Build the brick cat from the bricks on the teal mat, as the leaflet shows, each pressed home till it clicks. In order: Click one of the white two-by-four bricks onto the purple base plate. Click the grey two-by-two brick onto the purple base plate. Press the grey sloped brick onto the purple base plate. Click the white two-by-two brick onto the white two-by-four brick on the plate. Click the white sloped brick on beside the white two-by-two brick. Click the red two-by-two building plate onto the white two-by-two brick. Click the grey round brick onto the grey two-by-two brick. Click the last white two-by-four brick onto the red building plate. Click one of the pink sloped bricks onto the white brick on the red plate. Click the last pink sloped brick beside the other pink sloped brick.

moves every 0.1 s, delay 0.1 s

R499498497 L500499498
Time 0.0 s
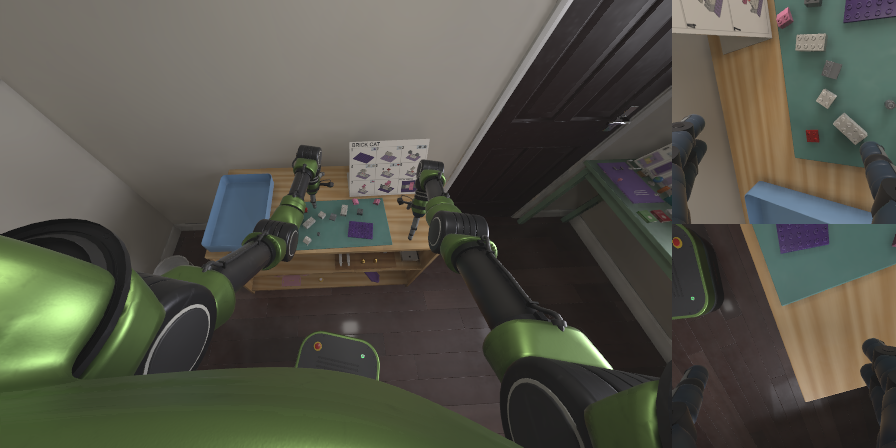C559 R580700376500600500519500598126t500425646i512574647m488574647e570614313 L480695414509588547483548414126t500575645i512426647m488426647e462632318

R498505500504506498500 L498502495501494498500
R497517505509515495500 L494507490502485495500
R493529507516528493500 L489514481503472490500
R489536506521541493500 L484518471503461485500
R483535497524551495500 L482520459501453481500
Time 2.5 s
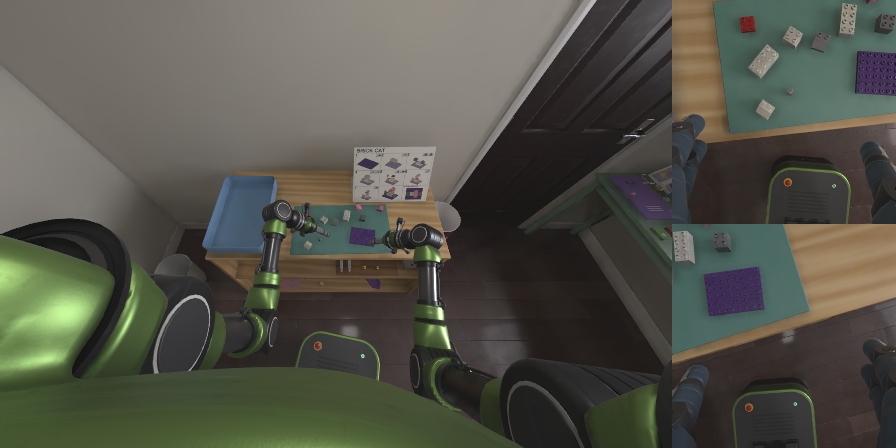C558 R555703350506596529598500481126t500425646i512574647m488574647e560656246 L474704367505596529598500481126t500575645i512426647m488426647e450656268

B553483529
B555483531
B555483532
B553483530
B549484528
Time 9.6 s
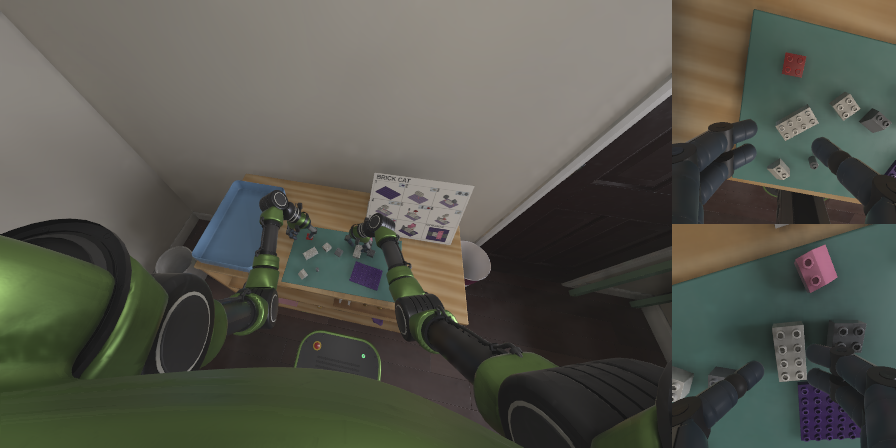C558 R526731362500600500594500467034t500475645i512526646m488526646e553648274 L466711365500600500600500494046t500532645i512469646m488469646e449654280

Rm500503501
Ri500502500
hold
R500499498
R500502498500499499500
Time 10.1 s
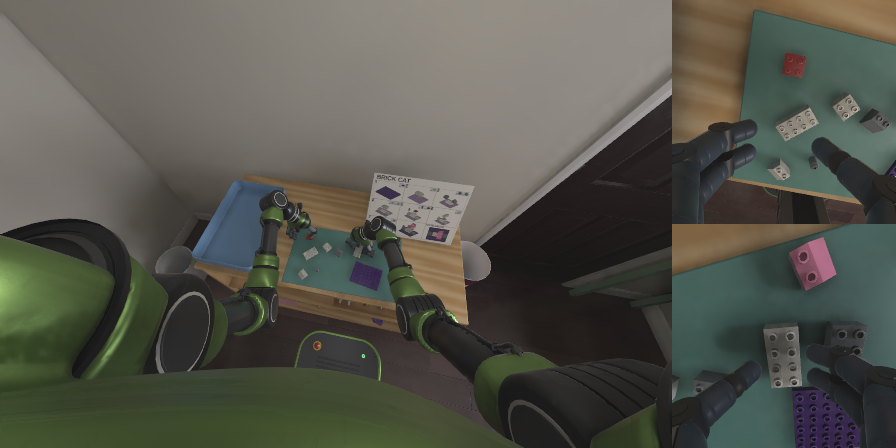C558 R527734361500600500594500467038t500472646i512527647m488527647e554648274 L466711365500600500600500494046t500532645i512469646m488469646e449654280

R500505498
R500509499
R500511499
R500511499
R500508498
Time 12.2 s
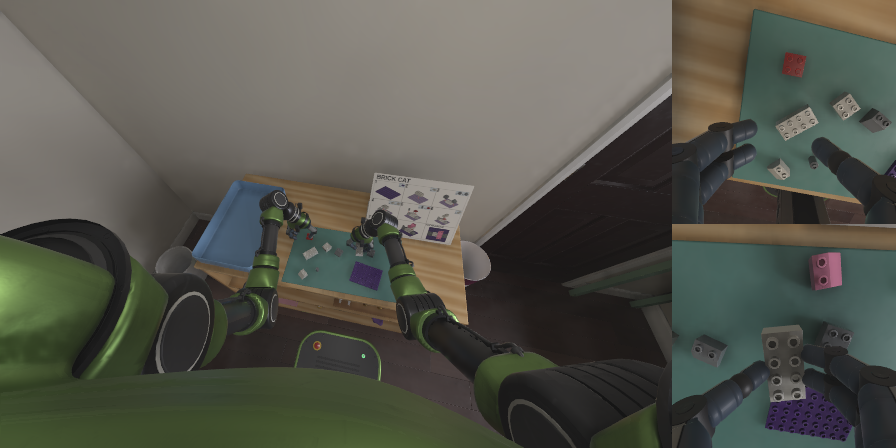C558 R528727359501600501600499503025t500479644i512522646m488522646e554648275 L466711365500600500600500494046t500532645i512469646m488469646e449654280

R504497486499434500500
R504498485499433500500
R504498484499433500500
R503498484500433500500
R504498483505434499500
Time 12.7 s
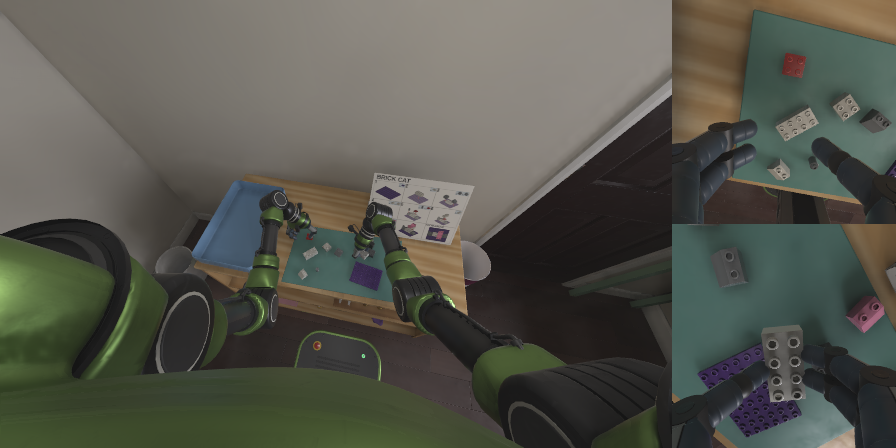C559 R529726353501600503559497581025t500479644i512522646m488522646e551643284 L466711365500600500600500494046t500532645i512469646m488469646e449654280

R504498483514434498500
R505499481517434497500
R505499481513434495500
R504498483504434492500
R504499485495434490500t500522491m500479492
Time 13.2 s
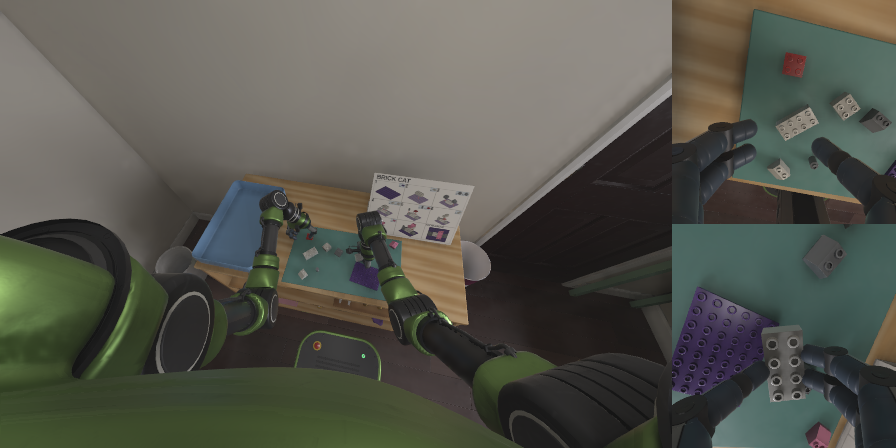C558 R531726348495598518472481594025t500479644i512522646m488522646e549648273 L466711365500600500600500494046t500532645i512469646m488469646e449654280

R504499487489434490500
R504499487488434491500
R504499486490434493500
R505499484495433496500
R505499483498433498500 L501499498
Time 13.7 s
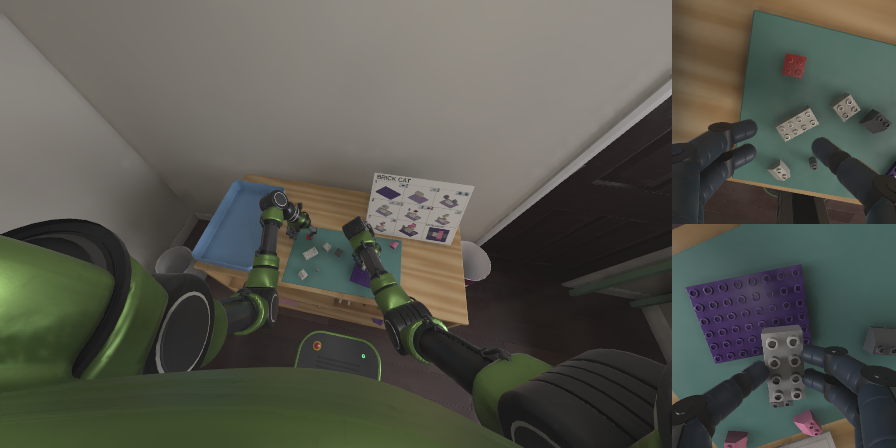C559 R533726341497600502404496526025t500479644i512522646m488522646e547651265 L466711365500600500600500494046t500532645i512469646m488469646e450654280

R506499484499433499500
R505499484500434499500
R505499485500434499500
R505499485501435500500
R505499485501436500500
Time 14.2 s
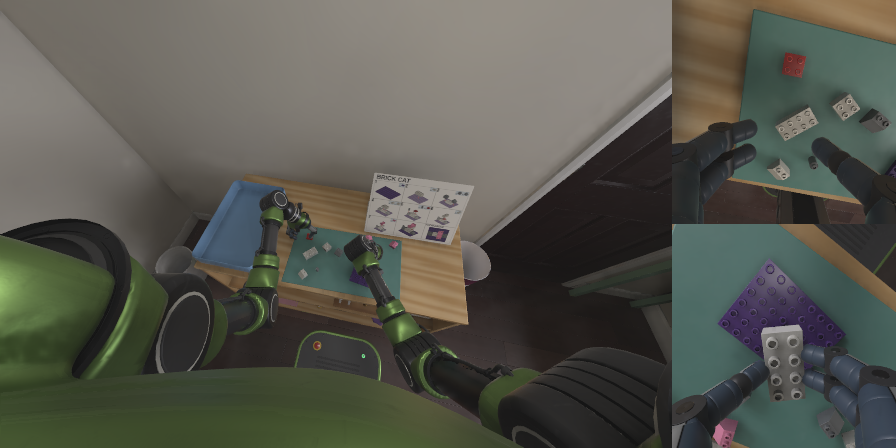C558 R534726336497600497421496439025t500479644i512522646m488522646e553656247 L466711366500600500600500494046t500532645i512469646m488469646e449654280

R505503487501445500500
R504511491501459500500
R503519495501475500500
R501523497
R500521498
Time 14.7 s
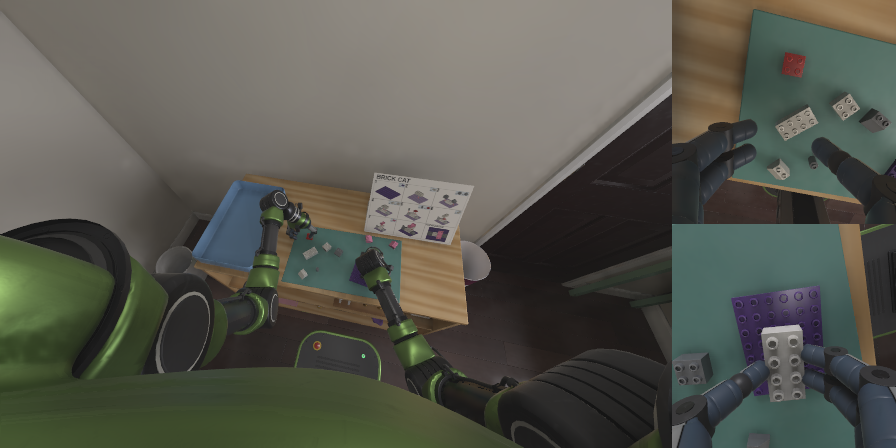C558 R535729333499600496463496407025t500479644i512522646m488522646e557657239 L466711366500600500600500494046t500532645i512469646m488469646e449654281

hold
hold
Rt500521492i500479492
hold
hold
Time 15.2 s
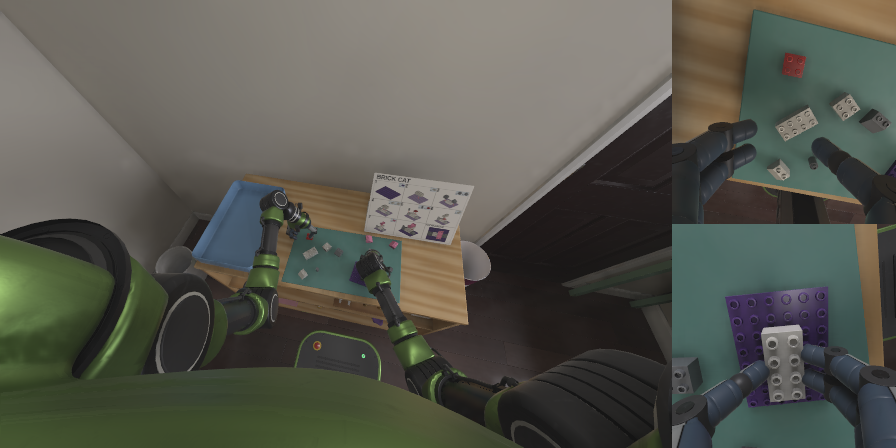C558 R535734333499600497465497406026t500479644i512522646m488522646e557657238 L466711366500600500600500494046t500532645i512469646m488469646e449654280

hold
hold
R500500499
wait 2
R499502500500499500500
R498503500
R498504500
R499504500500499500500
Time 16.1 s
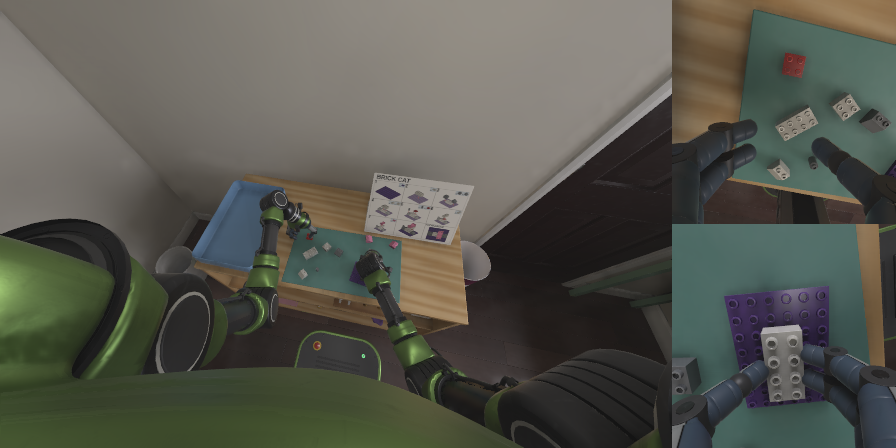C558 R535734333499600497465497406026t500479644i512522646m488521646e557657239 L466711366500600500600500494046t500532645i512469646m488469646e449654280

R499504500
R500504500
R500504499
R500504499
R500504499
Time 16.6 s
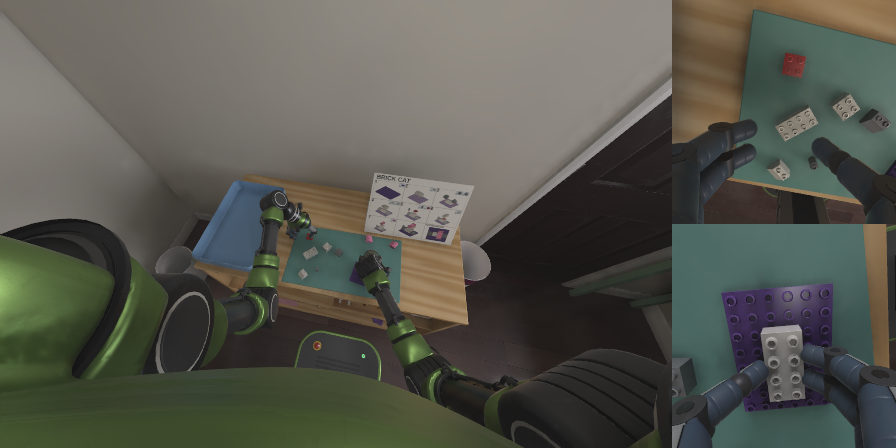C558 R535736333499600496466496406026t500479644i512522646m488521646e557657240 L466711366500600500600500494046t500532645i512469646m488469646e449654280

R500505499
R500507499
R501509499
R501511499
R501513499499500500500t500523490i500481494m500480493
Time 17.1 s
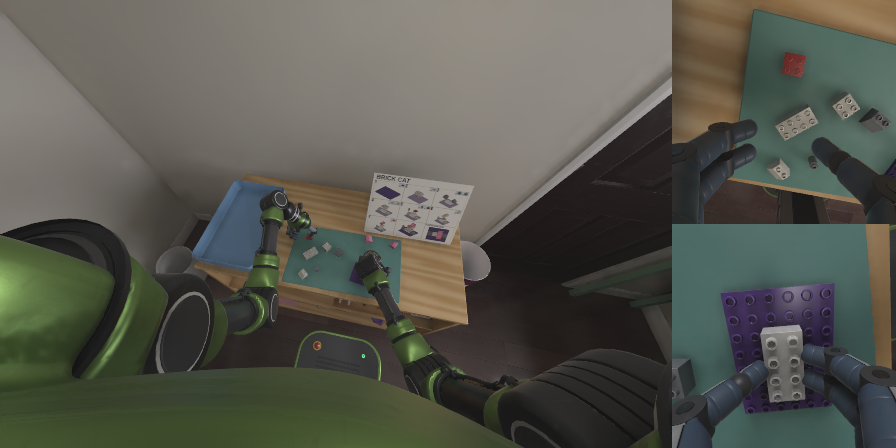C558 R535737334499600497466497406025t500479644i512522646m488521646e557657241 L466711366500600500600500494046t500532645i512469646m488469646e449654281

R501512499497500501500
R501510500495500502500
R501510499495500502500
hold
hold
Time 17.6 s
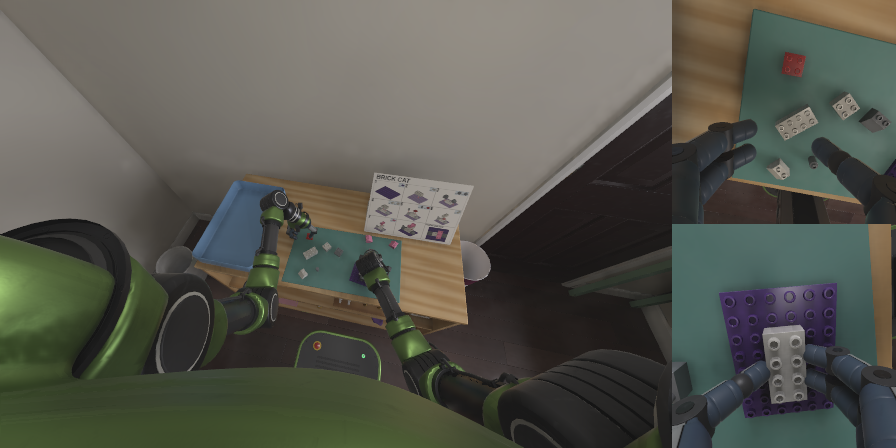C558 R535738334498600493466493406025t500481643i512523646m488523646e556657243 L466711366500600500600500494046t500532645i512469646m488469646e449654282

hold
hold
R500505497502500499500t500511496i500489497m500489497
R500501496504500498500t500499500i500499500m500499500
R500499496504500498500t500499500i500501500m500501500
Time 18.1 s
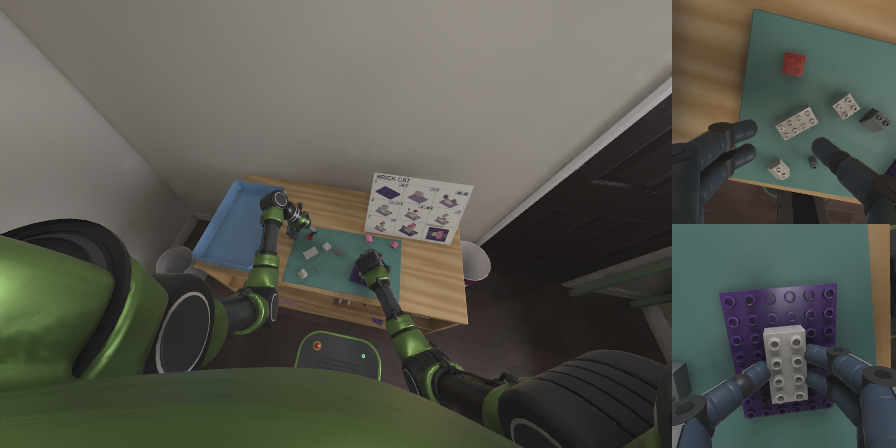C558 R535738334498600493466493406026t500481643i512524646m488524646e556657243 L466711366500600500600500494046t500532645i512469646m488469646e450654281

R500498497t500498500i500503500m500503500
R500497497t500498500i500504500m500504500
R500494498t500498500
R500485498t500498500
R501476502501501500500
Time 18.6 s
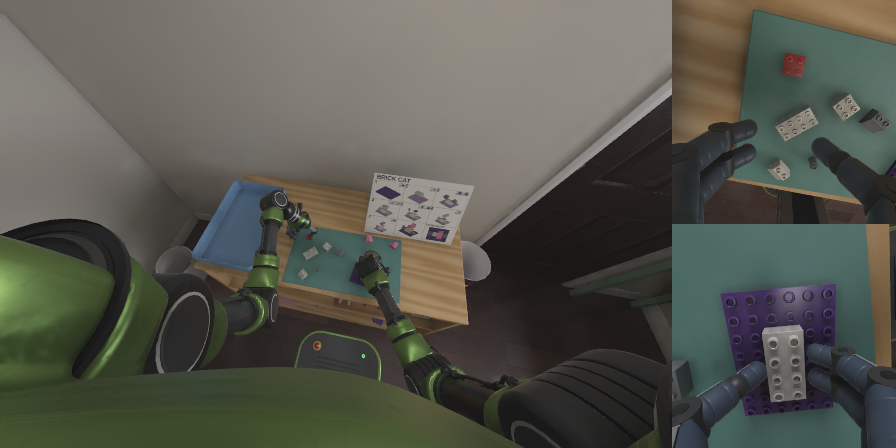C558 R535737333499600496466496406034t500477643i512528646m488528646e557657240 L466711366500600500600500494046t500532645i512469646m488469646e449654280

R506473520501503500500t500497501
R513475542502505500500t500496501m500501500
R518484561503506499500t500495502
R520495567503507499500
R517509555502506499500
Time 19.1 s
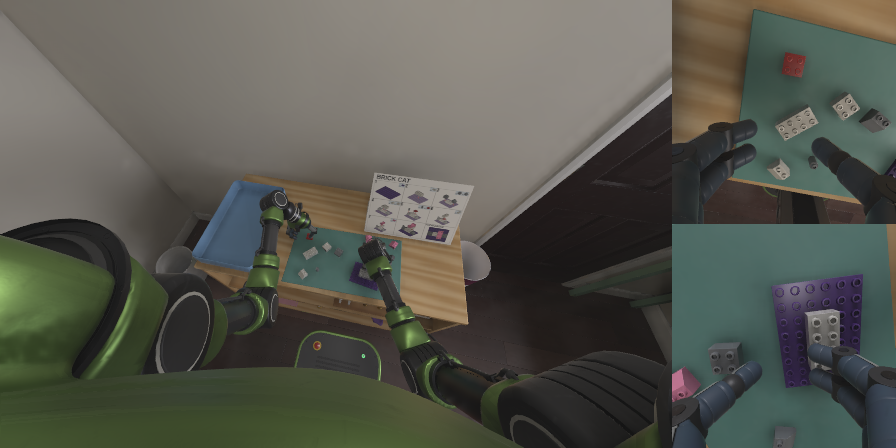C558 R538728346499600498461498408040t500472645i512528646m488529646e555656247 L466711366500600500600500494046t500532645i512469646m488469646e449654281

R512518537502504499500t500499500
R507517518t500499500
R503510507
hold
hold
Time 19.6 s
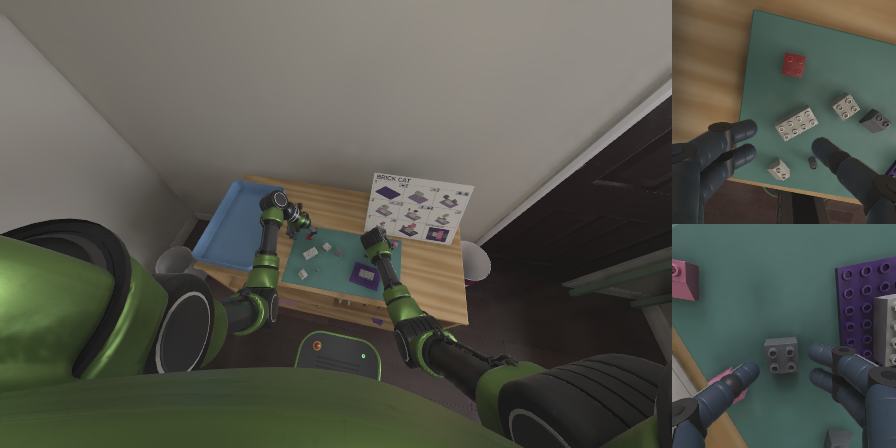C558 R542733358500600500457500410041t500470645i512528646m488529646e552653261 L466711365500600500600500494046t500532645i512469646m488469646e449654280

hold
hold
R500504500
R500508501
R500511500500501500500
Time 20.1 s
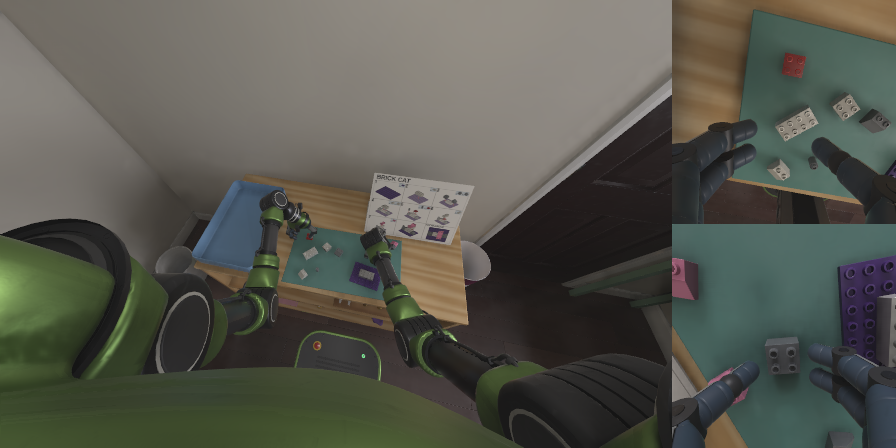C558 R542734359500600500457500410041t500470645i512528646m488529646e552653262 L466711365500600500600500494046t500532645i512469646m488469646e449654280

R501512500
R500509500
R500507500t500504500i500496500m500496500
Rm500495500
Rt500505500i500496500
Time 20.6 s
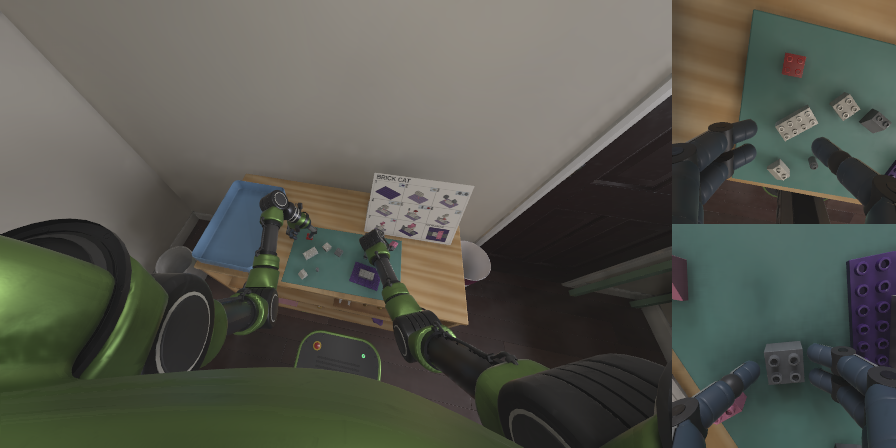C558 R542739359500600500457500410036t500473645i512526646m488526646e552652264 L466711365500600500600500494046t500532645i512469646m488469646e449654280

Rt500504500i500496500m500495500
Rt500504500i500496500m500496500
Rt500504500i500496500m500495500
Rt500500501i500501500m500500501
Rt500508497i500494498m500494498
Rt500517493i500487496m500487495
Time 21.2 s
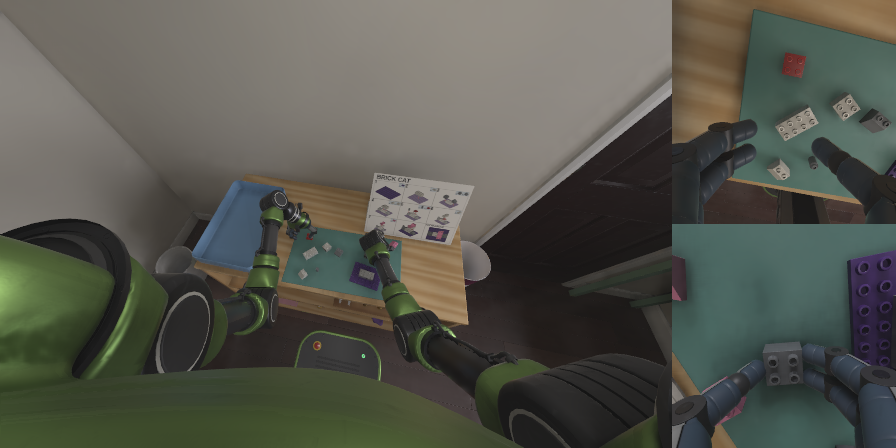C558 R542739359500600500457500410029t500477646i512523646m488522647e552652264 L466711365500600500600500494046t500532645i512469646m488469646e449654280

Rt500523490i500482494m500482493
R501498499t500521491
R500489499i500482494m500481494
R501478497m500481493
R502467489500499501500
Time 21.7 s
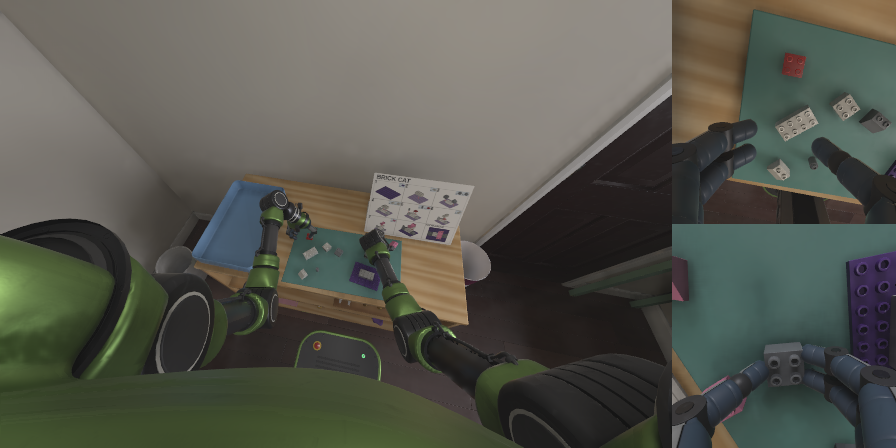C558 R542736359500600500457500410026t500479644i512522646m488522646e552652263 L466711365500600500600500494046t500532645i512469646m488469646e449654280

R504462478500498501500
R507469458499496501500
R510481440498494501500
R511492429497494501500
R511498429497494501500
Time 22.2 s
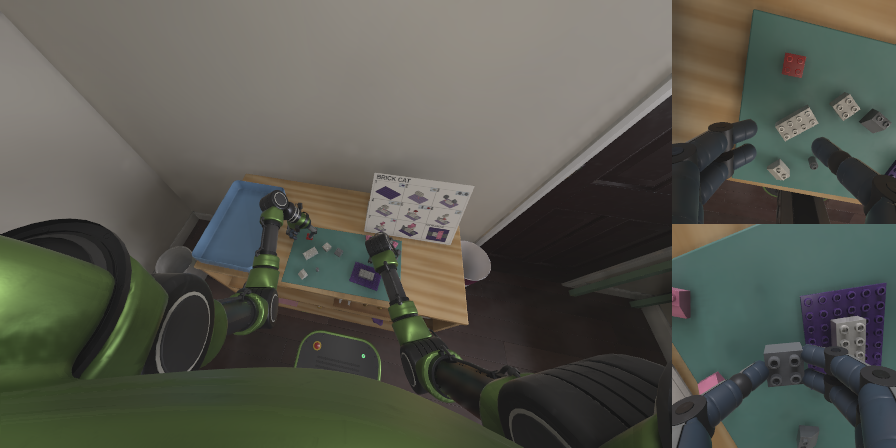C558 R545726343499600499461498408026t500479644i512522646m488522646e556656244 L466711365500600500600500494046t500532645i512469646m488469646e449654280

R509507445498495501500
R506516464
R503522482
R501523492
R500517497
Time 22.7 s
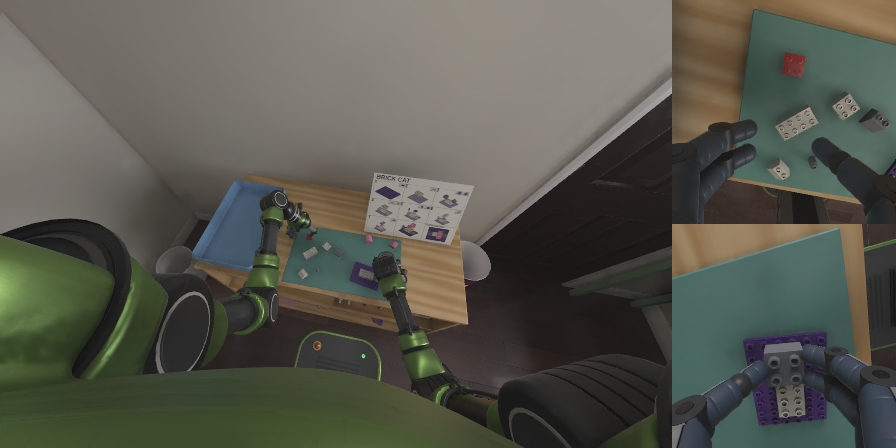C558 R547732329498600497466496406026t500479644i512522646m488522646e559657231 L466711366500600500600500494046t500532645i512469646m488469646e449654281

hold
hold
hold
hold
hold
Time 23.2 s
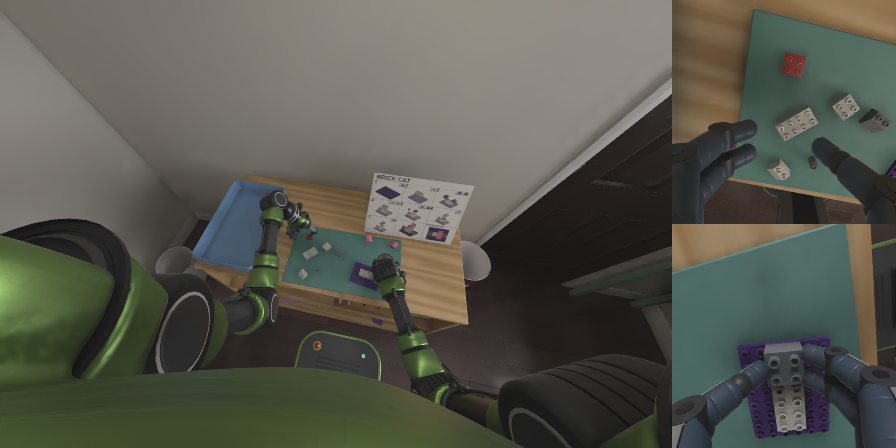C558 R547734328498600497466496406026t500479644i512522646m488522646e559657231 L466711366500600500600500494046t500532645i512469646m488469646e449654280

R498501500500499499500
R496503500499499498500
R496504500
R497504500
R499504500
R500504499
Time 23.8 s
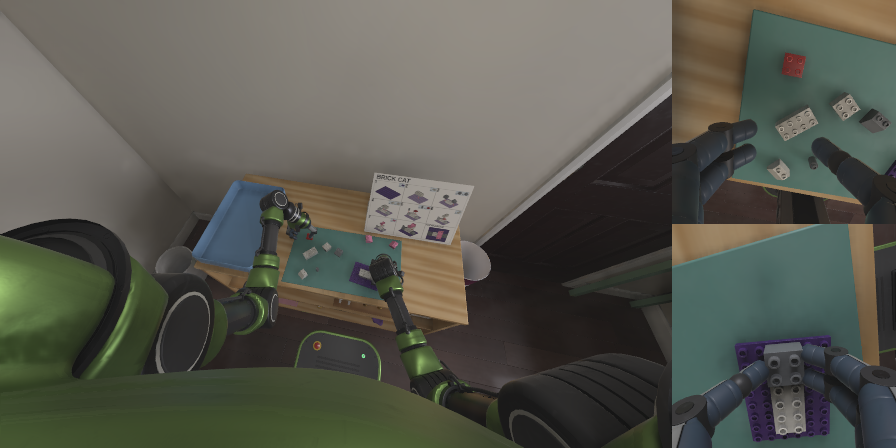C558 R546735329500600496466496406026t500479644i512522646m488522646e559657233 L466711366500600500600500494046t500532645i512469646m488469646e449654280

R500504499
R500504499
R500504499
R500505499
R500506499
